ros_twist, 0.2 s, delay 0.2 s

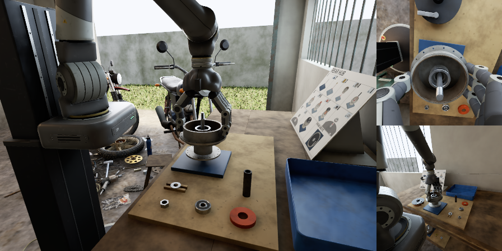R 429 0 135, 0 0 -100, 99 -12 0, 115, tips 0 -69 176, 30 63 178, 0 69 179, -30 62 178. Camera 475 -635 361, -13 93 -33, 99 13 -3

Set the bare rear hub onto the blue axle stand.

twist: {linear: {x: 0.000, y: 0.000, z: 0.000}, angular: {x: 0.00, y: 0.00, z: 0.00}}
gripper: {position: 0.151}
thumb: {thumb_x: 0.000, thumb_y: -0.095, thumb_z: -0.012}
index: {index_x: 0.000, index_y: 0.133, index_z: -0.066}
middle: {middle_x: 0.000, middle_y: 0.063, middle_z: -0.010}
ring: {ring_x: 0.000, ring_y: 0.133, ring_z: -0.063}
